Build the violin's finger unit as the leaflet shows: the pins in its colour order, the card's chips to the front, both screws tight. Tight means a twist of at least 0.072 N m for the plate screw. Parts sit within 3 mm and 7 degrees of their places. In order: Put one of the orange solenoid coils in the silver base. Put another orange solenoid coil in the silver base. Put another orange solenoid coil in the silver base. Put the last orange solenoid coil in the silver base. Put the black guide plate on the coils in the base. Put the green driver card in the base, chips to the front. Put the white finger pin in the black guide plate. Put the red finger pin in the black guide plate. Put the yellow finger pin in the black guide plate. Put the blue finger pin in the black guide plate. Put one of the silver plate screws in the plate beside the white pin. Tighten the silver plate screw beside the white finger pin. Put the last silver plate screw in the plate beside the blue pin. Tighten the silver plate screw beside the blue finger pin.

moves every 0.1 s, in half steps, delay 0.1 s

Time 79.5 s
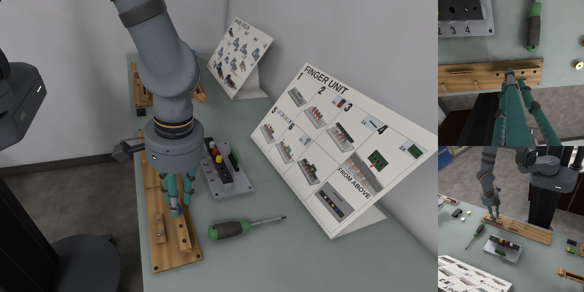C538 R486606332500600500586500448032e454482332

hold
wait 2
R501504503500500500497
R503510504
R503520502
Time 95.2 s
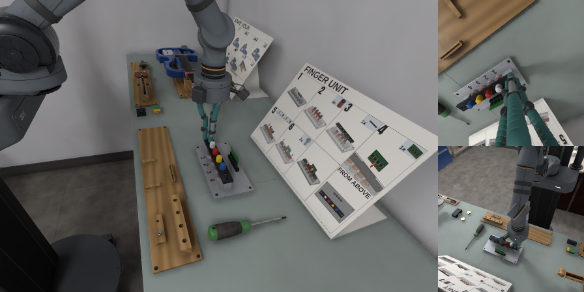C538 R500608399500600499452501588009e465490382

hold
hold
hold
R500504500502472501500
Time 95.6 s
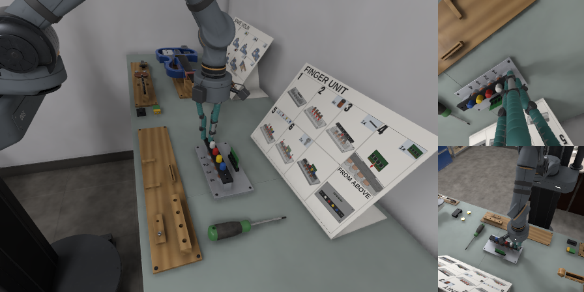C538 R500608399500600499452501588017e464490382

R500500500502424501500
R502500501502390501500
R502500501500382500500
R502500501503380499500
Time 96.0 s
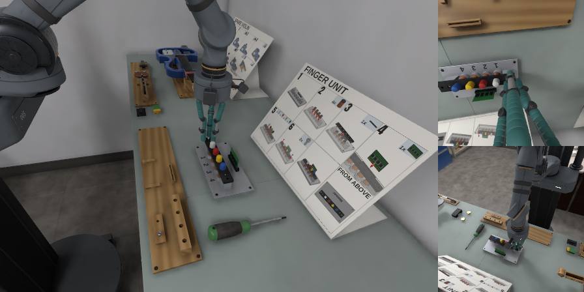C538 R500608398500600499411500546019e464490381

R502500501503380499500e498506483
R502500501502380501500
R501500498502382501500
R500500500502382501500
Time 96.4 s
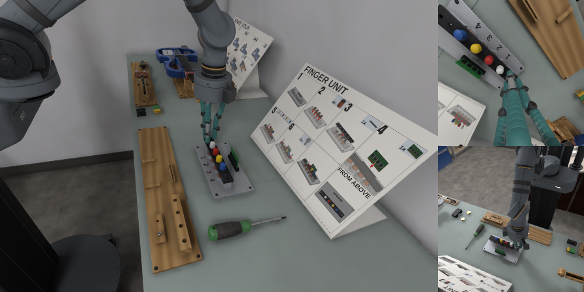C538 R501608399500600500409500459019e464491379

R499500502502382501500
R500500500502382501500
R500500500502380501500
R501500498500382500500
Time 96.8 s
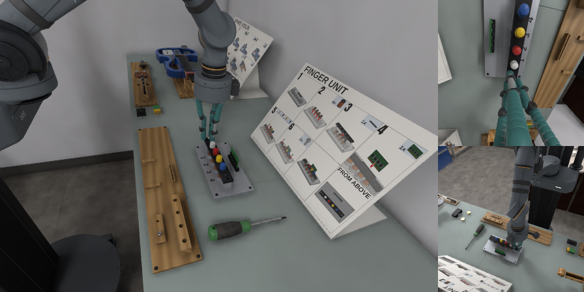C538 R500608399500600500475500403019e464492378

R500500500500382500500
R500500500502382501500
R500500500502382501500
R500500500502380501500
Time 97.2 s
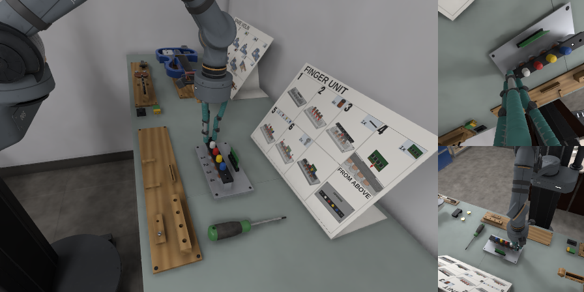C538 R500608399500600500560500420019e464492377

R500500500500380500500
R500500500500382500500
R500500500500382500500
R500500500502382501500
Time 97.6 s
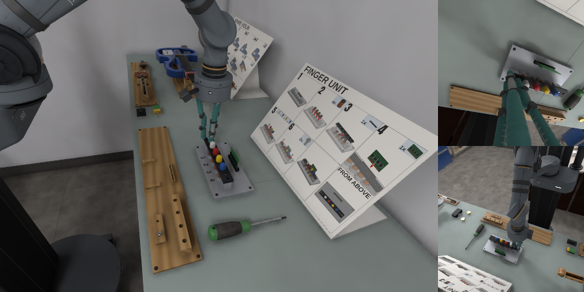C538 R500608399500600500600500498019e464493376

R501500498502382501500
R500500500500408500481
R500500500500456500500
R500500500500490500500
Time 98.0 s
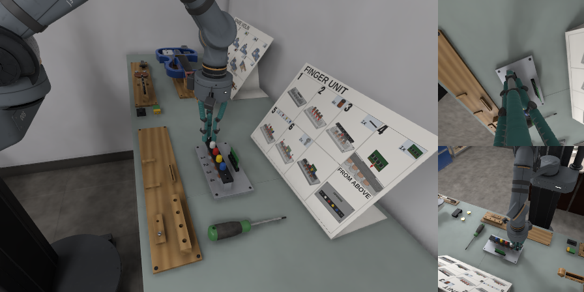C538 R500608399500600500575500566015e463493376

hold
hold
hold
hold
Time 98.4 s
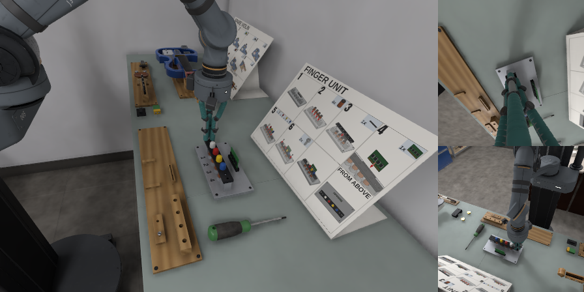C538 R500608399500600500574500567008e463493376

hold
R500500500500526500500
R500502500498574499500
R500502500498608499500e498502499
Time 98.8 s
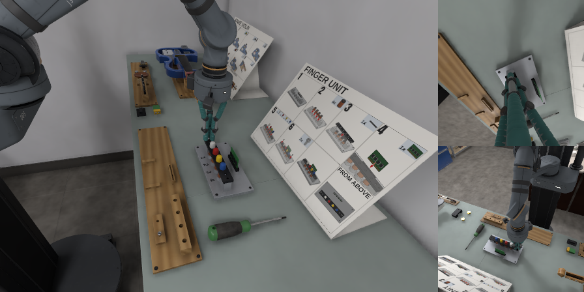C538 R500608399500600500584500554008e463493376

R500502500500616500500
R500502500500618500500
R500502500500618500500
R500502500500618500500
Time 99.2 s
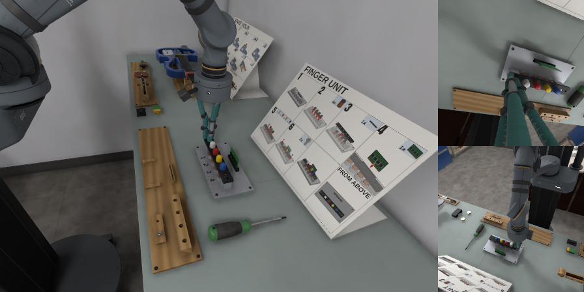C538 R500608399500600500595500470008e463493376

R500502500500618500500
R500502500500618500500
R500502500499618502500
R500502500499620502500
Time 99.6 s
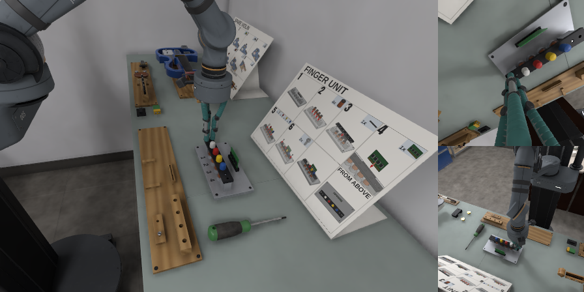C538 R500608399500600501536501407008e464492377

R500502500498620499500
R500502500498618499500
R500502500500618500500
R500502500500618500500
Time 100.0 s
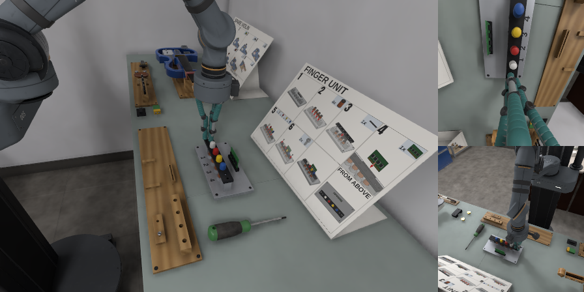C538 R500608399500600500449501414008e464491378

R500502500500620500500
R500502500497618501500e501502503
R500502500497618501500
R500502500500618500500
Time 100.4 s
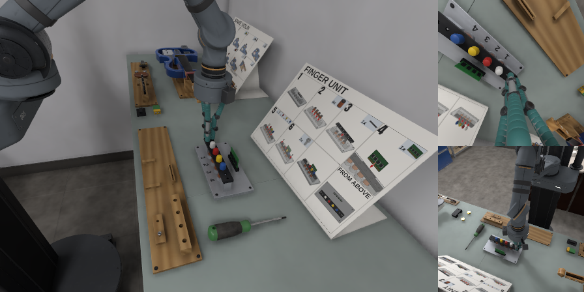C538 R500608399500600500401500486008e464491379

R500502500500620500500
R500500500498618499500
R500500500498618499500
R500500500500592500500
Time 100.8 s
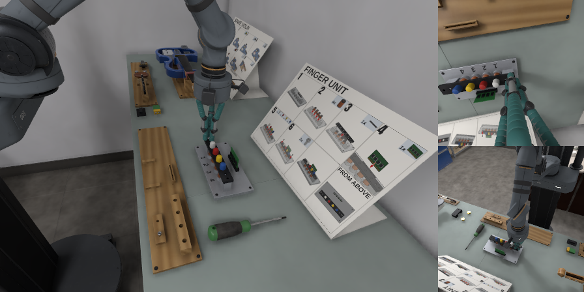C538 R500608399501600500428501569008e464490380

R500500500500544500500
hold
hold
R500500500500500500511
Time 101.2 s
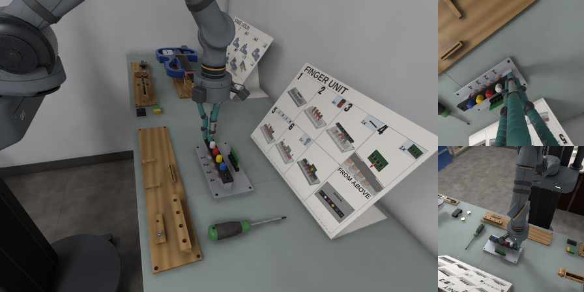C538 R500608399500600500452500588008e464489381

hold
hold
hold
R500502500500490500500
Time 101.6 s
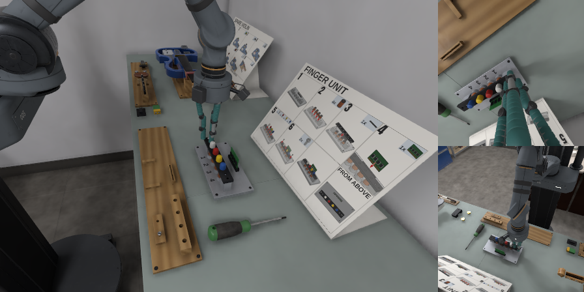C538 R500608399500600500452500588019e464489381

R500500500500450500500
R502500501500406500500
R502500501500386500500
R501500498502382501500
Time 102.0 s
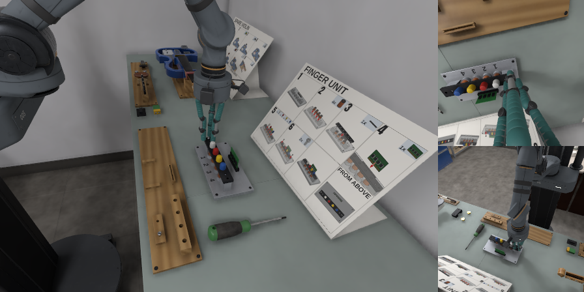C538 R500608399501600499417501556019e464490381

R500500500502380501500
R500500500502380501500
R500500500500382500500
R500500500500382500500
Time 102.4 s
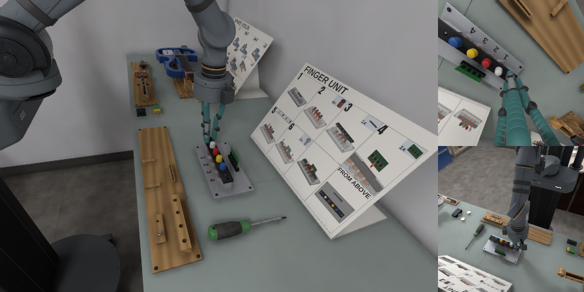C538 R500608399500600500405500470019e464490380

R500500500502380501500
R500500500502382501500
R500500500502382501500
R500500500502382501500
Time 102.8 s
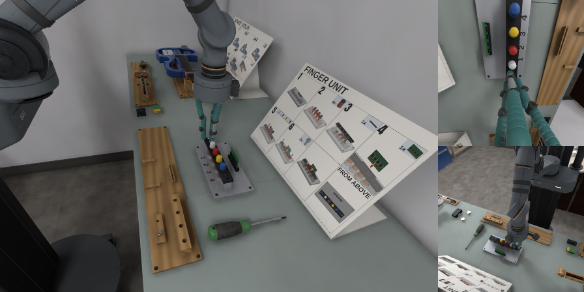C538 R500608399500600500464500407019e464491378

R500500500500380500500e497510489
R501500498500382500500
R500500500502382501500
R500500500502380501500
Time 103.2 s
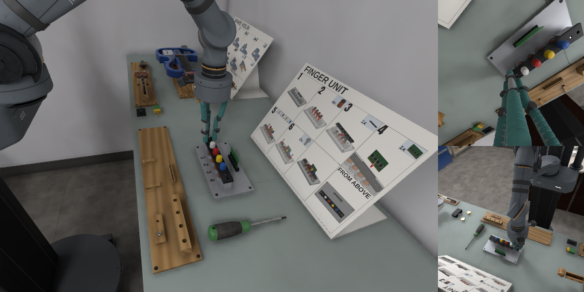C538 R500608398500600500551500414019e464492377

R500500500500382500500
R500500500500382500500
R500500500500382500500
R500500500500382500500
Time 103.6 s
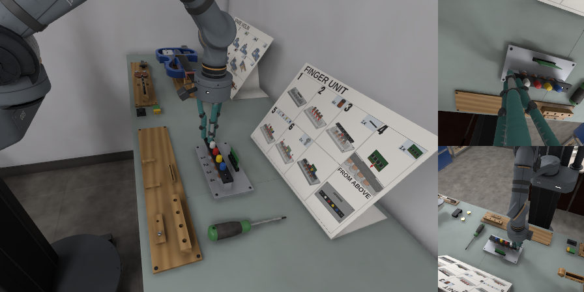C538 R500608399500600500599500486019e463493376

R500500500502380501500
R500500500501388503481
R500500500500432500500
R500500500500476500500
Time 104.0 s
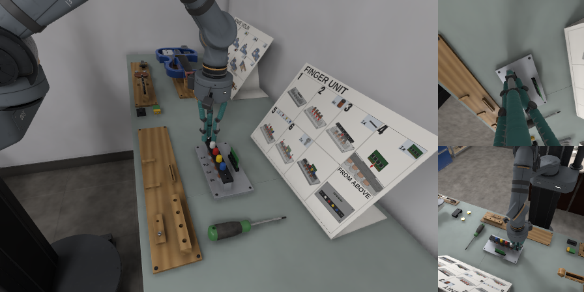C538 R501608399499600500577501564016e463494375

hold
hold
hold
hold
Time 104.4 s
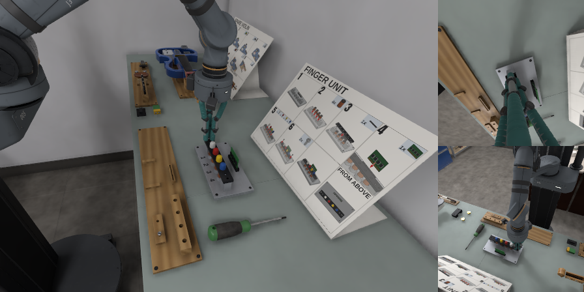C538 R500608399499600500574501567008e463494375

hold
R500500500498508499500
R500500500498550499500
R500502500500594500500
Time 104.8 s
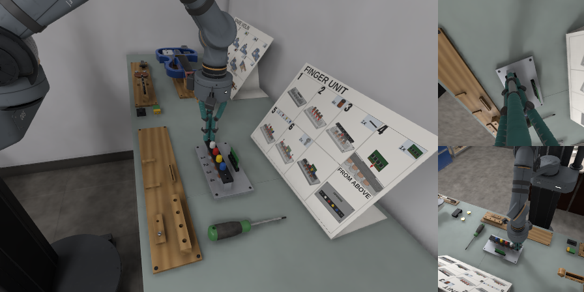C538 R500608399500600499579501561008e463494376

R501502498500614500500
R501502498500618500500
R500502500500620500500
R500502500498620499500
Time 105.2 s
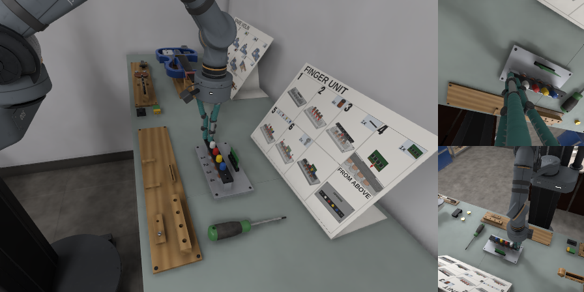C538 R500608399500600500598500481008e464493376

R500502500498618499500e499502502
R500502500500618500500
R501500498500618500500
R500500500500618500500
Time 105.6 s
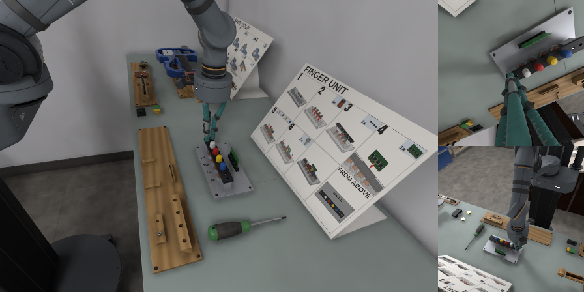C538 R500608399500600500546500411008e464493377

R500500500500618500500
R500500500500620500500
R500500500500618500500
R500500500498618499500
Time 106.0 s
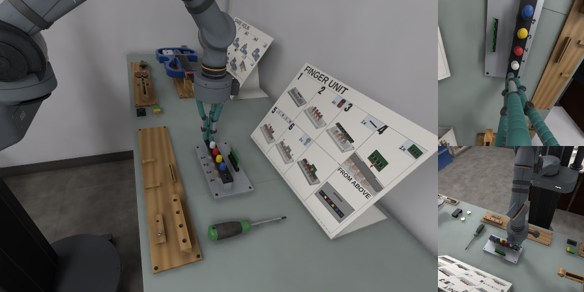C538 R500608399500600501459501409008e464492378

R500500500498620499500
R500500500498618499500
R500500500500618500500
R500500500500618500500
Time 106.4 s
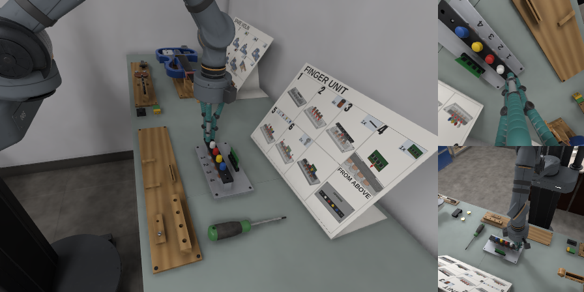C538 R500608399501600500403501475008e464490379

R500500500499620502500
R500500500499618502500e502502501
R500500500498618499500
R500500500498610499500
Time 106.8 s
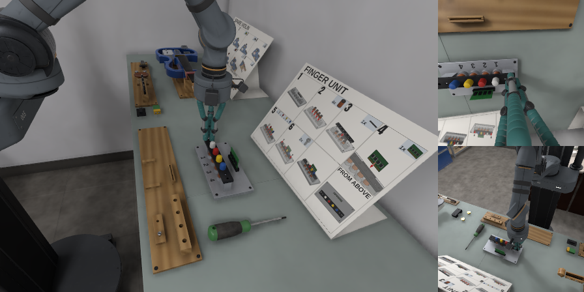C538 R500608399500600500420500560008e464490380

R500500500498570499500
R500500500499524502500
hold
R500500500500500500500
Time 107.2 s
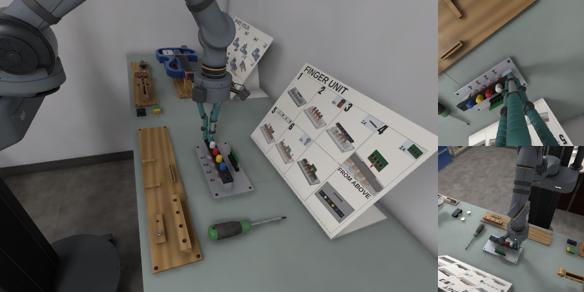C538 R500608399500600500452500588008e464490381

hold
hold
R500500500500500500511
hold
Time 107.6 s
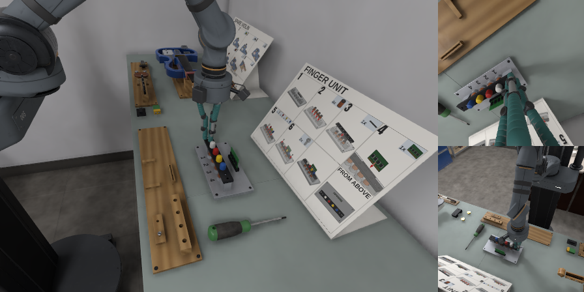C538 R500608399500600500452500588008e464490381

hold
hold
R501502498500492500500
R501500498500450500500
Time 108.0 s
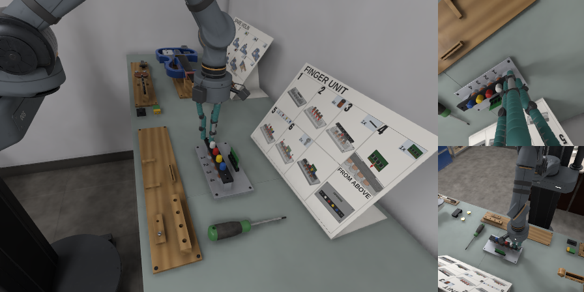C538 R500608399500600500451500587019e464490381

R502500501500404500500
R502500501500386500500
R500500500502382501500
R500500500502382501500
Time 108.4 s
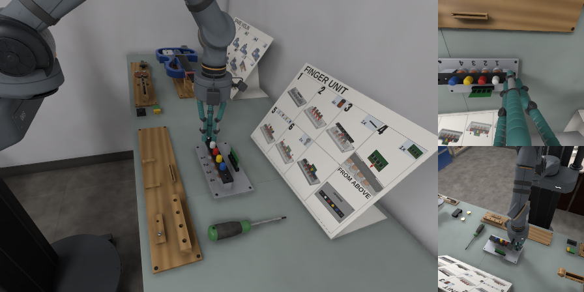C538 R501608399501600499407501536019e464490381

R500500500502382501500
R500500500502380501500
R500500500502380501500
R500500500500382500500
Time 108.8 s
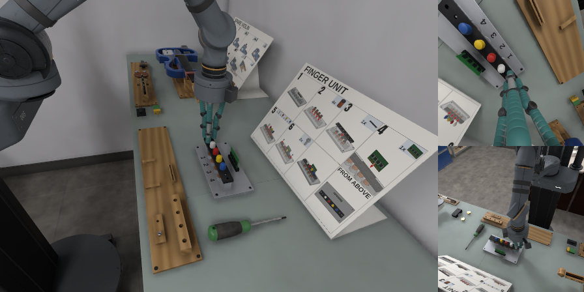C538 R501608399500600500414500449019e464491379

R500500500500382500500
R500500500502382501500
R501500498502382501500
R500500500502382501500
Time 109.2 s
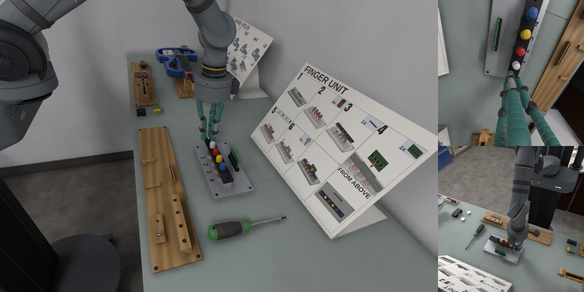C538 R501608399500600500486500401019e464491378

R500500500502380501500
R500500500502382501500
R500500500500382500500
R500500500500380500500e497508494
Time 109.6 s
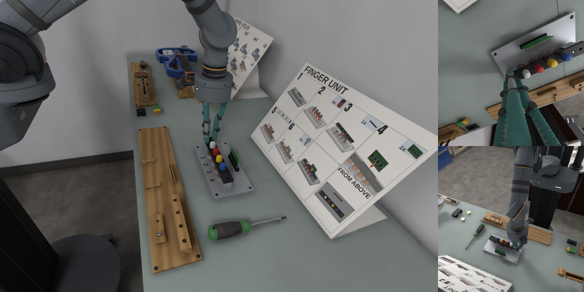C538 R501608398500600500569501427019e464492377

R500500500500380500500
R499500497502382501500
R500500500502382501500
R500500500500382500500
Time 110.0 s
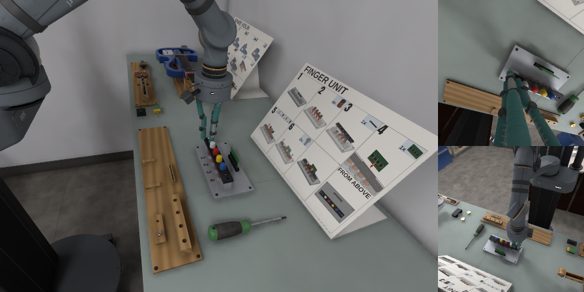C538 R500608398500600500600500509019e463493376

R500500500500390500481
R500500500500430500500
hold
hold
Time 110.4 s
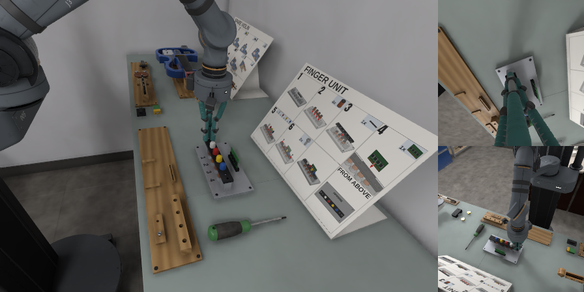C538 R500608399500600500574500567009e463494375

hold
R501500498500500500500
R501500498500508500500
R501500498500550500500
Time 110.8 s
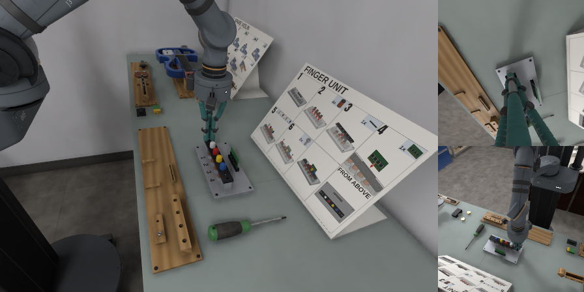C538 R500608399500600500575500567007e463494376

R501502498500594500500
R501502498500616500500
R501502498499620502500
R501502498499618502500
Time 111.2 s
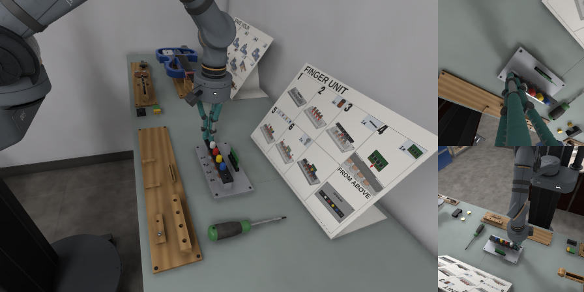C538 R500608399500600500600500503007e463493376

R500502500498618499500
R500502500498618499500e500502500
R501502498500618500500
R501502498500618500500
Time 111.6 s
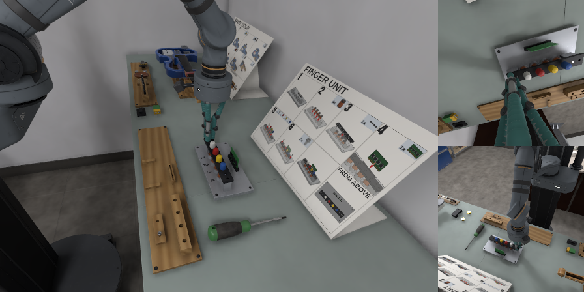C538 R500608399500600500565500424007e464493377

R501502498500620500500
R501502498500620500500
R501502498500618500500
R501502498500618500500
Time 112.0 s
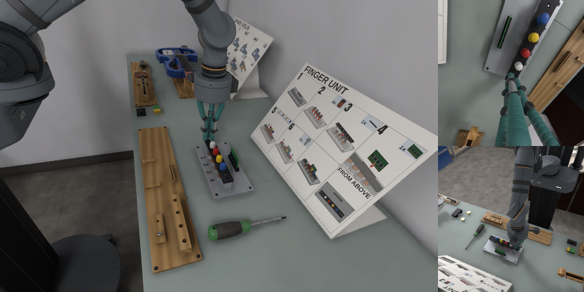C538 R500608399500600501480501402007e464492377

R500502500498618499500
R500502500498618499500
R501502498500620500500
R501502498500620500500
